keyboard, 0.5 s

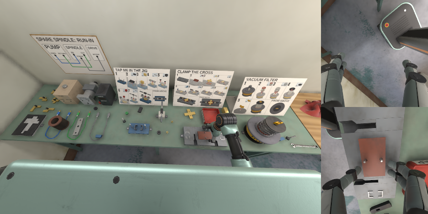R 333 727 238, 0 100 0, 5 0 100, 61, tips 0 -40 145, 12 38 147, -12 38 147. L -328 776 -2, 0 100 0, 75 0 -67, 126, tips 0 75 145, 12 -74 147, -12 -74 147. Base. Camera 1638, 0 84 54, 100 0 0

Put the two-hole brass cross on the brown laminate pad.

R> r23 x1
